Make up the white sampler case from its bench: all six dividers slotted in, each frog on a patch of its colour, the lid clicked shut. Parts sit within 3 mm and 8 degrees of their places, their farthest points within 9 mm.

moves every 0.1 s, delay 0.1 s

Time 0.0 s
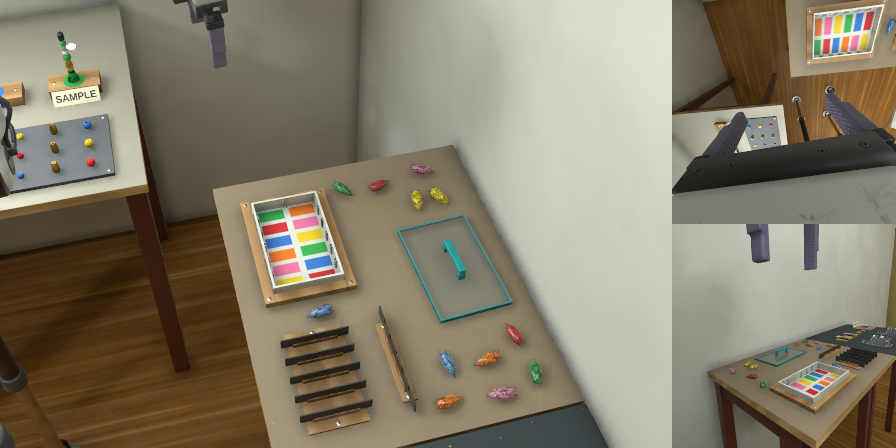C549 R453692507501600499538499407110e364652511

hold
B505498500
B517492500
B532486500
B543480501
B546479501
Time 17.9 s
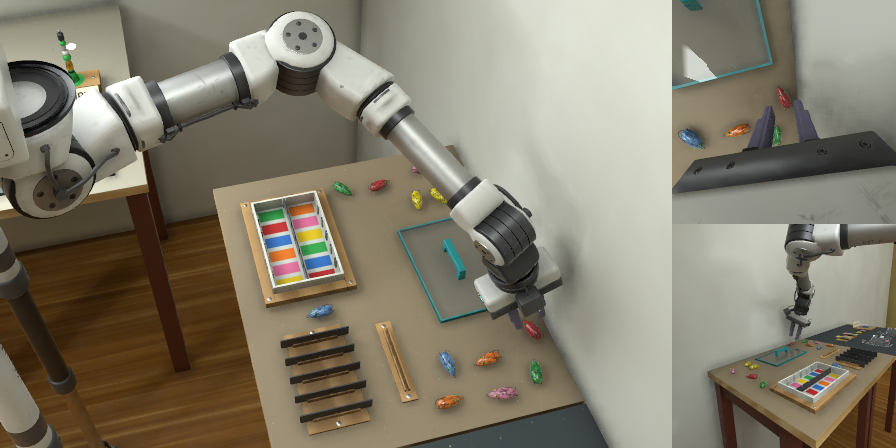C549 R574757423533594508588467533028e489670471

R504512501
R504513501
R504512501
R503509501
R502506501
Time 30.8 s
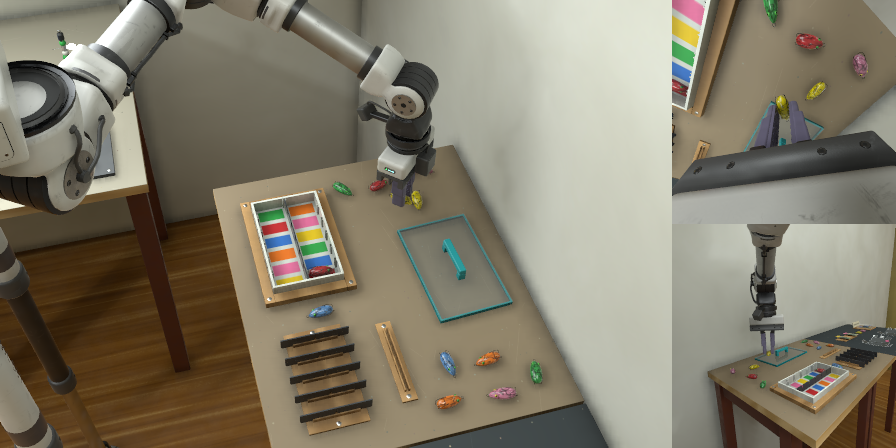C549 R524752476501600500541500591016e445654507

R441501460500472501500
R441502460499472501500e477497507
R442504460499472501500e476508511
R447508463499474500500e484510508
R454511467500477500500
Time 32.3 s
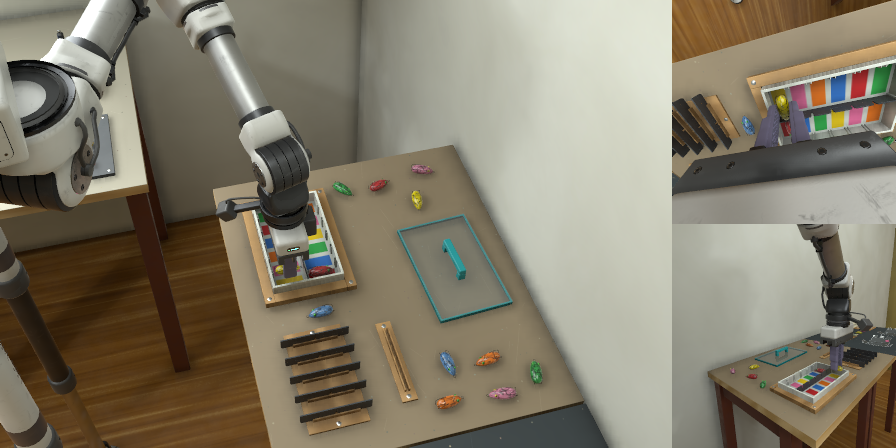C549 R483759447500600499475501597016e435655510

R500515501
R500511500
R500507500500500500504
hold
hold
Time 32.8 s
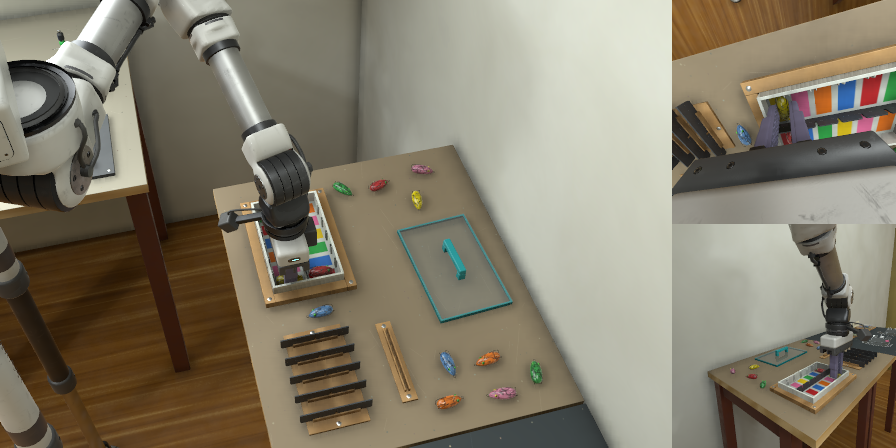C549 R483764447500600499475501597020e437659511

hold
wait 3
R500492500
R500483501
R501472500500501501500
R506469497500504501500
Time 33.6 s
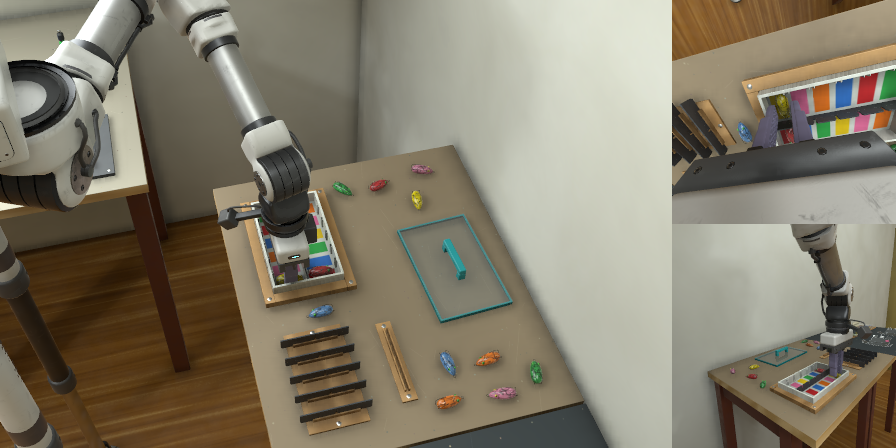C549 R483760448500600499475501597020e435654510

R520477488500514500500
R536490477500524500510
R551499466500534500500
R559500460500539500500
R562500457499542500500
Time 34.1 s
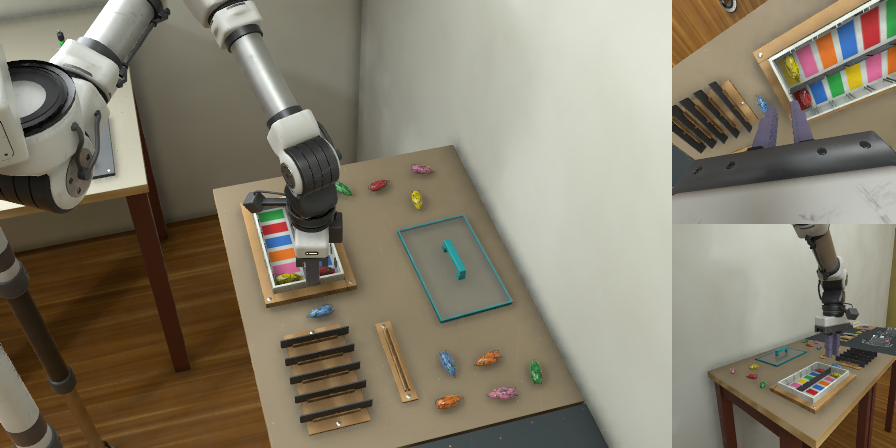C549 R499752438500600500512500599021e454654502

R562499457500543500500
R563500458500543499500
R562502459500542499500
R559507461499540499500
R553512464500536499500
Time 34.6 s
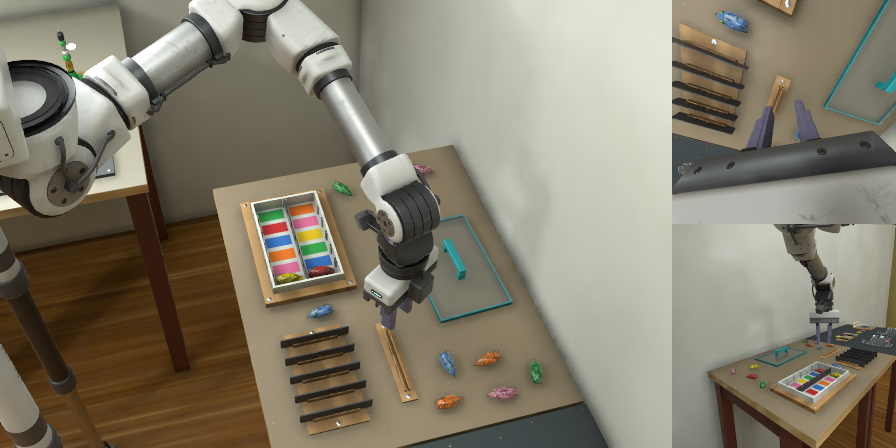C549 R530753417499600500575501566030e481663482

R537512475500526499500
R521509487500515499500
R509504496500506499500
hold
hold
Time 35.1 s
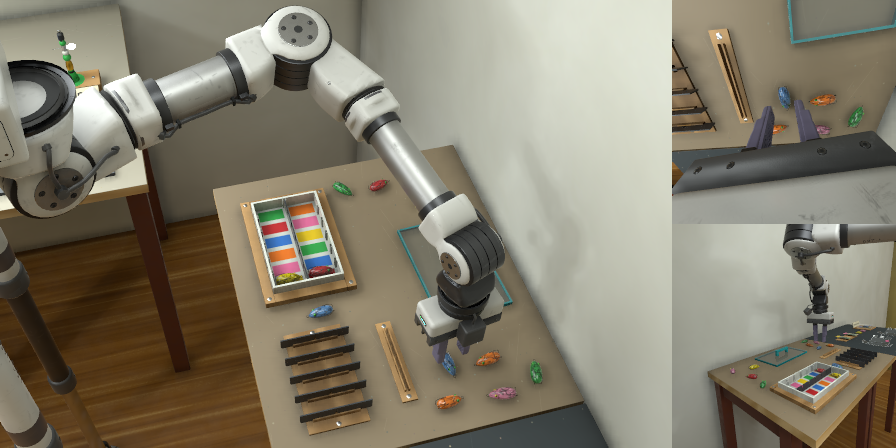C549 R544757408500600499592501538030e488668473

hold
R500507500
R500514500500499500500
R500518500
R500516500
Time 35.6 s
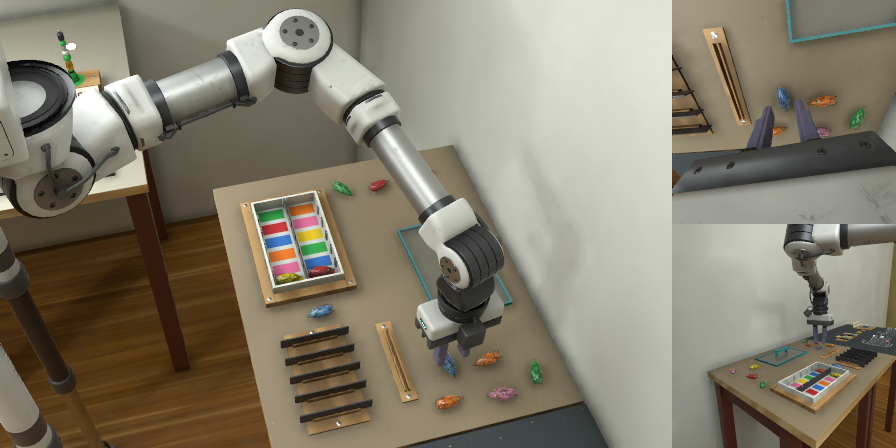C549 R544760407500600500592500539030e488671473

R500513500
R500509500
hold
hold
R500500500
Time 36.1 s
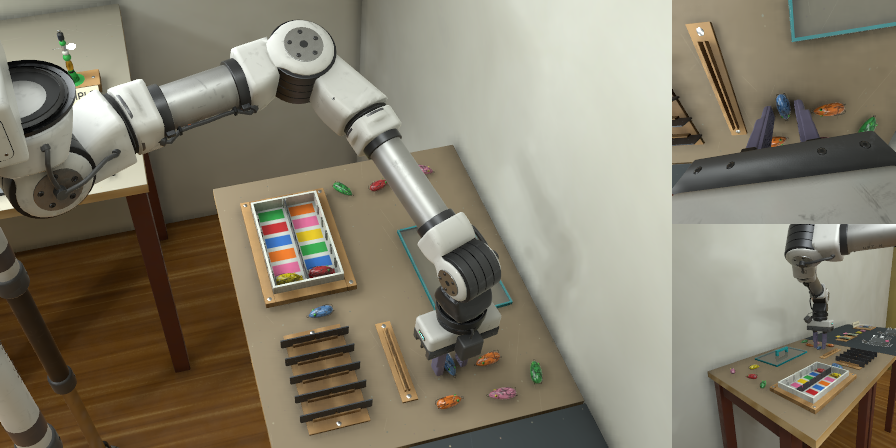C549 R544765407500600500592500539030e489673472

R500500500500500500484
hold
hold
hold
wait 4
R500492500
